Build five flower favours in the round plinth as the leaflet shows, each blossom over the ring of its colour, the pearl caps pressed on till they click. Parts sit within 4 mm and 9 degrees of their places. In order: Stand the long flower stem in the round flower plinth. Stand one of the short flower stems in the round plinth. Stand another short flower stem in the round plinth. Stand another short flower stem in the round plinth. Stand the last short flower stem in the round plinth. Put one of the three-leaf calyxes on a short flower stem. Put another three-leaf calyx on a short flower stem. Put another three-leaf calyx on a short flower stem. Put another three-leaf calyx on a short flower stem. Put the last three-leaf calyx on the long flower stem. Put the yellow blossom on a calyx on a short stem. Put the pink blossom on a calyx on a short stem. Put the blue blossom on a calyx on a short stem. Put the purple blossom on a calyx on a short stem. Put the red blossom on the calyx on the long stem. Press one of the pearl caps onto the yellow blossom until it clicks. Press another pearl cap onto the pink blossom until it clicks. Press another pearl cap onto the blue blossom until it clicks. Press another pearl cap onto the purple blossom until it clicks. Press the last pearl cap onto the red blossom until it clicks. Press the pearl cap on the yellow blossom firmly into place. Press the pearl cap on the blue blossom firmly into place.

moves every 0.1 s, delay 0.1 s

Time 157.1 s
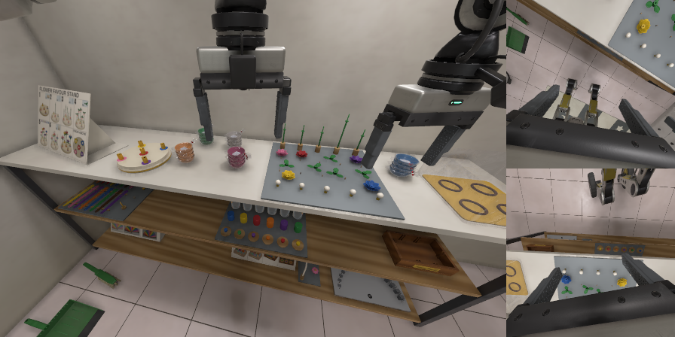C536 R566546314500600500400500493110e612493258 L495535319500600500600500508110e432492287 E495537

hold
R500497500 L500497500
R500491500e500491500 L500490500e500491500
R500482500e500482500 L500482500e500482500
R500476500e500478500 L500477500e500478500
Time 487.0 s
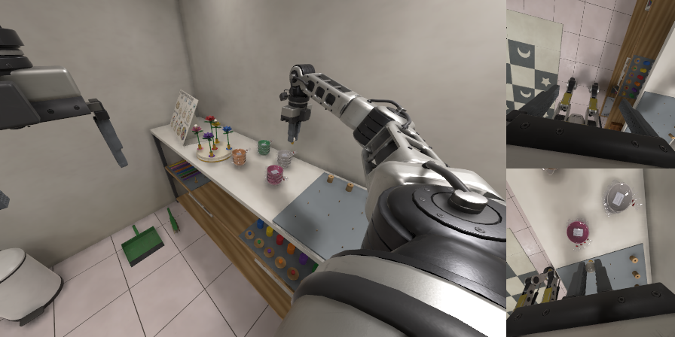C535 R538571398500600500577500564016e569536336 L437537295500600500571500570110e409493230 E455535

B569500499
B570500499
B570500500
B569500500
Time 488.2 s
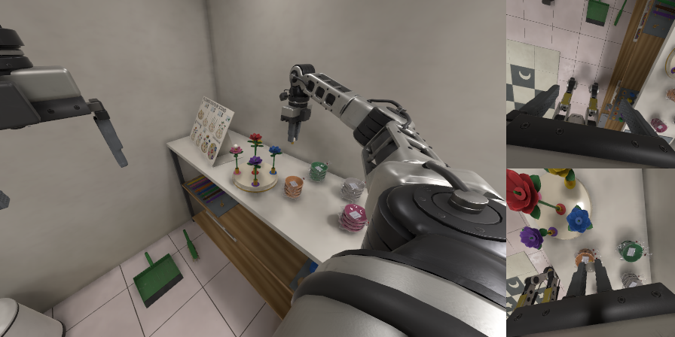C535 R538571398500600500577500564016e569536336 L437537295500600500571500570110e409493229 E455535

B529500500
B522500500
B514500500
B506500500
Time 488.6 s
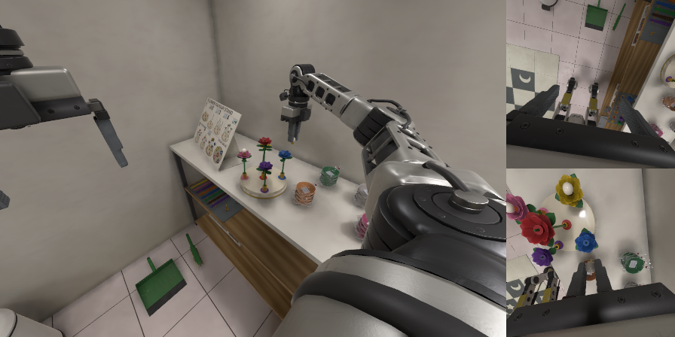C535 R538571398500600500577500564016e569536336 L437537295500600500571500570110e410493229 E455535

hold
hold
hold
hold
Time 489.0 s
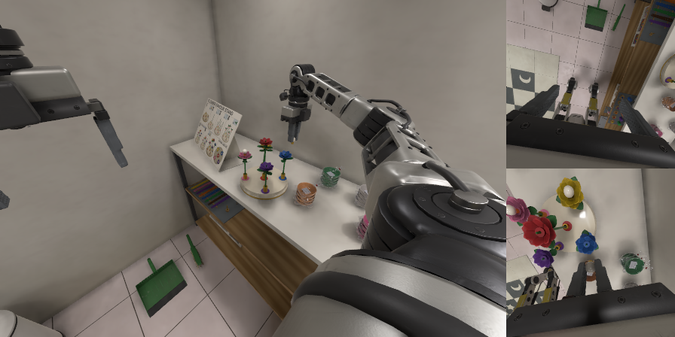C535 R538571398500600500577500564016e569536336 L437537295500600500571500570110e409493230 E455535

hold
hold
R498501500500496500500
R496503500500493500500
R496509500500493500500
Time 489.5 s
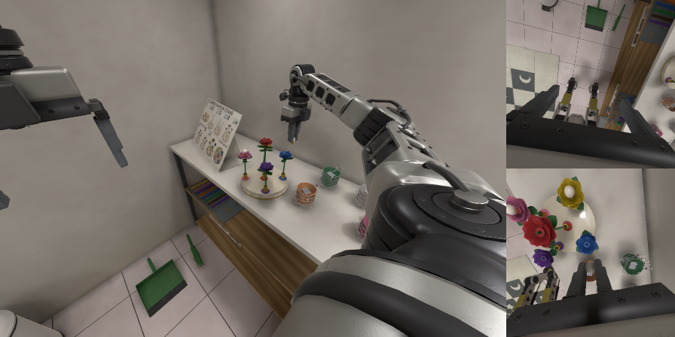C535 R537572398500600500574500567016e568536336 L437537295500600500571500570110e409493230 E455535

R497513500500494500500
R499513500500496500500
R500510500
R500507500
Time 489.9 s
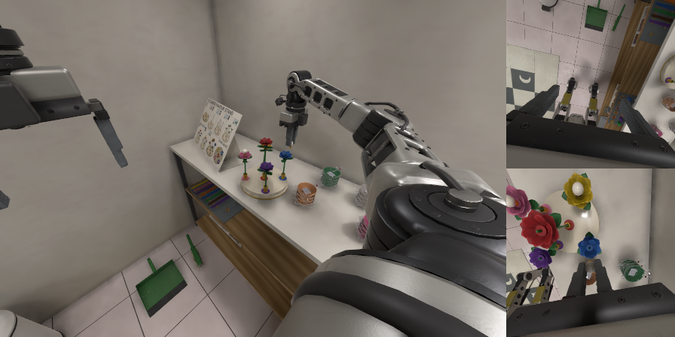C535 R536577398500600500569500573016e569537336 L437537295500600500571500570110e409493230 E455535

R500505500
R500503500
hold
hold
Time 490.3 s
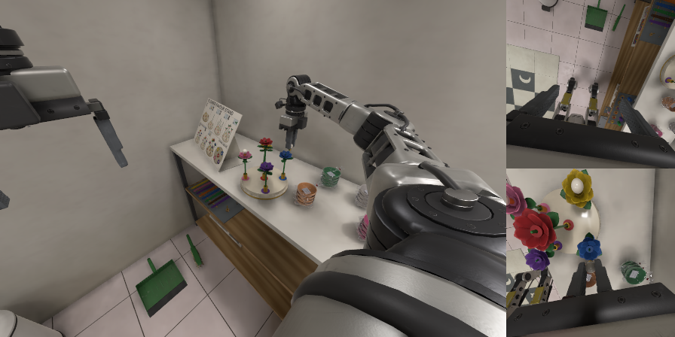C535 R536578398500600500569500573016e569538336 L437537295500600500571500570110e409493230 E455535

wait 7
R501500500
hold
hold
hold
R496501504
R492503507
R492506507
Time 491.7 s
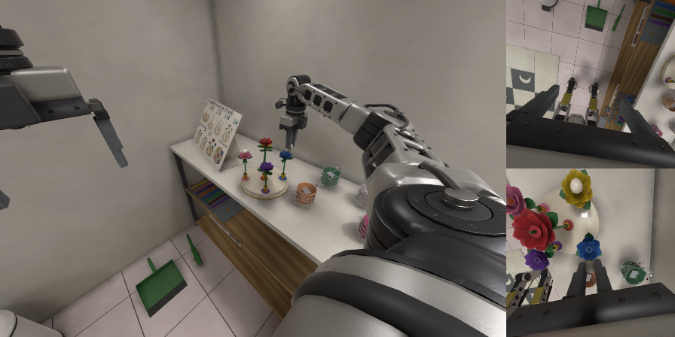C535 R535579399500600500569500573016e567538337 L437537295500600500571500570110e409493230 E455535

R496508505
R498507503
R500505501
R500505500
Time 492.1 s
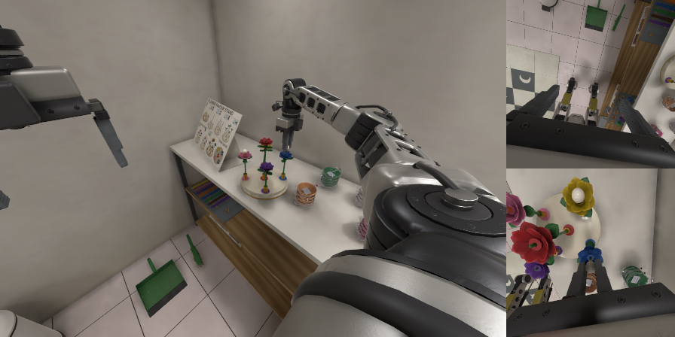C535 R533582401500600500569500573016e565539338 L437537295500600500571500570110e409493230 E455535

R500505500
R500504500
R500505500
R500507499
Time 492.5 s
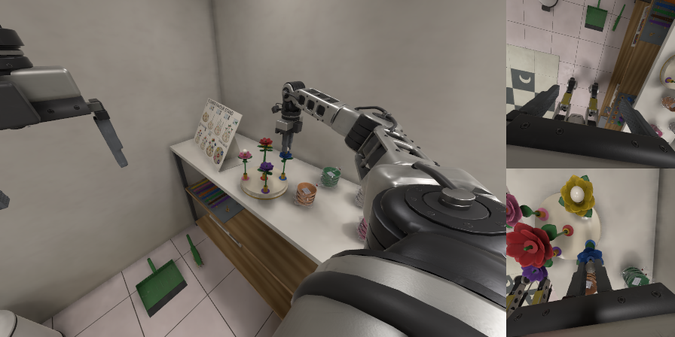C535 R534584401500600500569500573016e565539337 L437537295500600500571500570110e409493230 E455535

R500508499
R500509499
R500509500
R501509501
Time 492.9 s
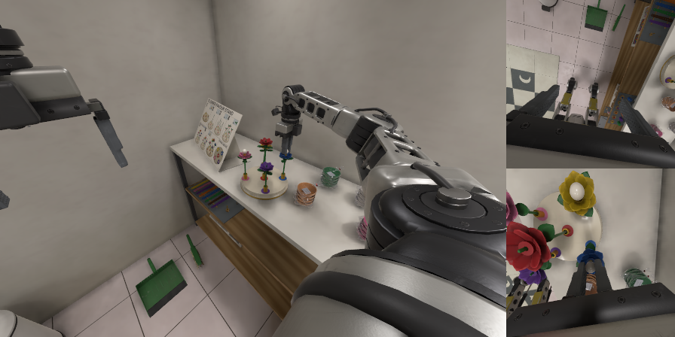C534 R533586401500600501569500573016e566540337 L437537295500600500571500570110e409493230 E455535

hold
R501505500
R501501500
R501498500
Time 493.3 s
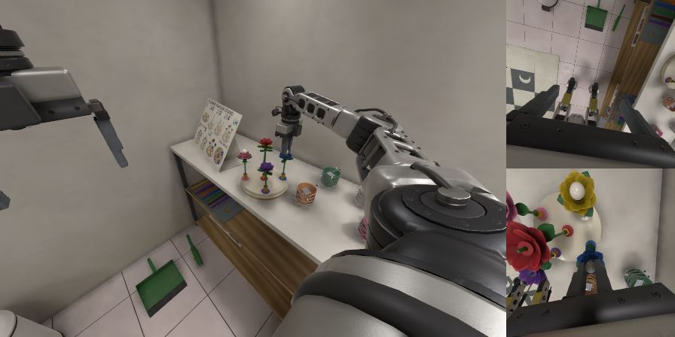C535 R533586401500600501569500573016e566540337 L437537295500600500571500570110e409493230 E455535

R500495500
R500494500
hold
hold
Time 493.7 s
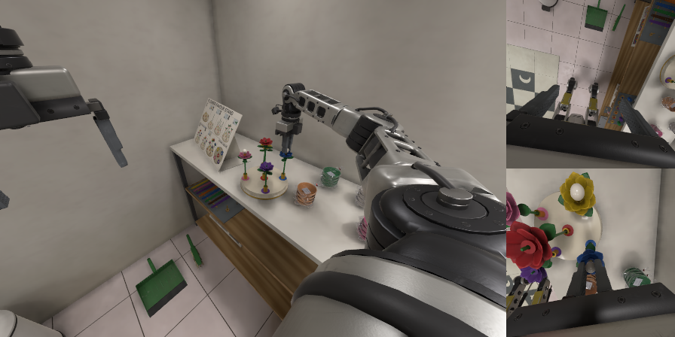C535 R534584401500600500569500573016e566539337 L437537295500600500571500570110e409493230 E455535

hold
hold
R499503501501500501500
R499505502502500501500
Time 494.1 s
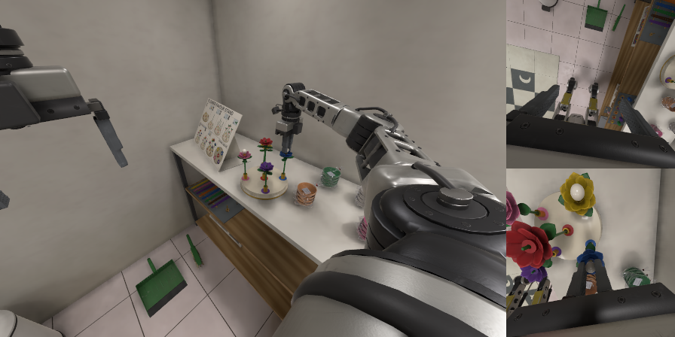C535 R533585401500600501569500573016e566540337 L437537295500600500571500570110e409493230 E455535

hold
R500501501
R500501501
R500501501500500500518
hold
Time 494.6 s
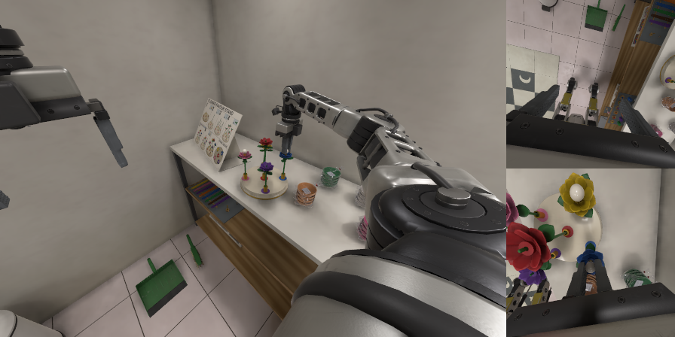C535 R533586401499600501569500573016e566540337 L437537295500600500571500570110e409493230 E455535

R500500500501500500500
hold
R500498500
R500490500
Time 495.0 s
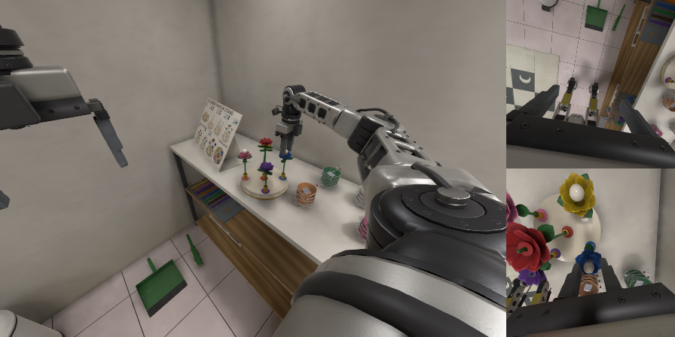C535 R533586401499600502569499573034e567540337 L437537295500600500571500570110e409493230 E455535

R500481497500501500500
R501478484500506500500
R503482471499511500500
R504490471499511500500
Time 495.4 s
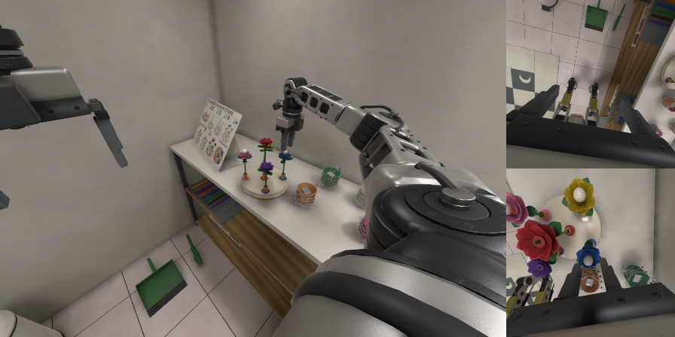C535 R534578397499600502573499568034e572538334 L437537295500600500571500570110e409493230 E455535

R502497479499508500500
R500500489499504500500
R500500496
hold
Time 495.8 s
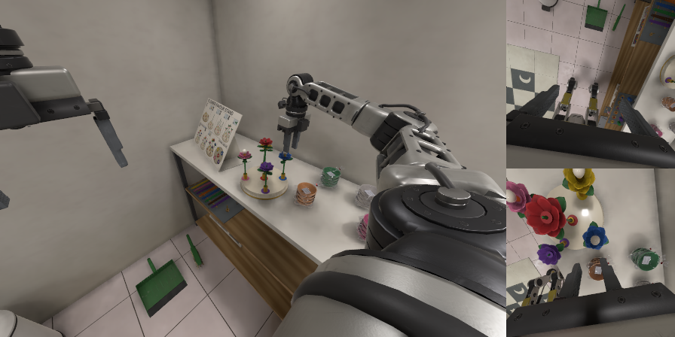C535 R534576389499600501580500561034e577537332 L437537295500600500571500570110e409493230 E455535

hold
B499500500
B496500500
B491500500
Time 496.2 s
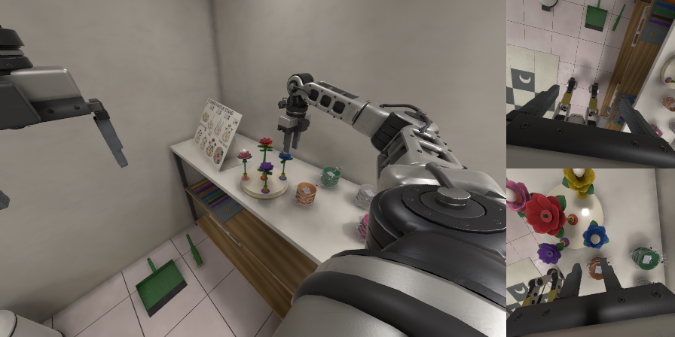C535 R535576389499600501579500561034e577537331 L437537295500600500571500570110e409493229 E455535

B484500500
B476500500
B470500500
B464500501
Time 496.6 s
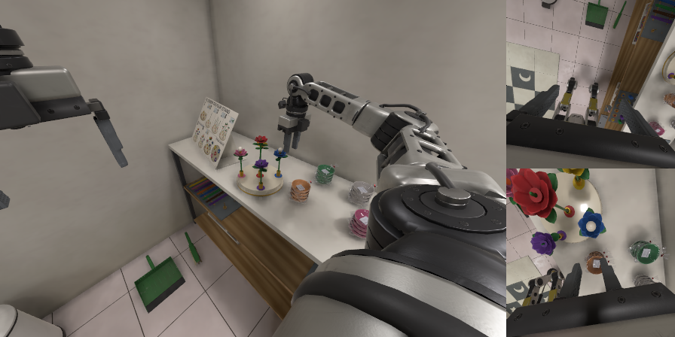C535 R534576389499600501579500561034e577537332 L437537295500600500571500570110e409493230 E455535

B458500501
B453500501
B448500500
B444500500
